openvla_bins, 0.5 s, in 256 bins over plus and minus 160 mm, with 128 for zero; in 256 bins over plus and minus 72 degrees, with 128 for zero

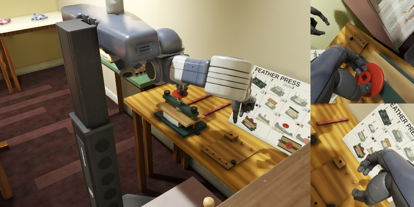R 327 51 1084, 3 86 51, 50 -45 74, 37, tips 15 21 125, 24 72 125, 7 73 125, -10 40 66, -21 39 60. L 121 -65 1328, 4 86 50, -32 -47 82, 21, tips 15 -27 124, 23 -64 125, 6 -63 125, -10 -43 56, -22 -41 51. Base. Camera 807, -3 -86 -51

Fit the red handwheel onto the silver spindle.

128 128 128 128 128 128 99 128 128 128 128 128 128 128 128 128 128 128 128 128 128 128 127 138 134 128 128 127 18 128 128 128 128 128 128 128 128 128 128 128 128 128 128 128 128 128 128
